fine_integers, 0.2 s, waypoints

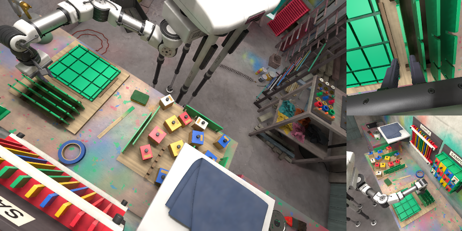R 835 -132 1023, 0 0 -100, 92 40 0, 22. Base. Camera 748 466 1753, -38 -16 -91, -78 59 22
83527,-13227,102293,-17178,-26247,-5,2163,0,0,0

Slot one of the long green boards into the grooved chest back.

84041,-13336,102123,-17374,-26111,-4,2164,-21,-11,0
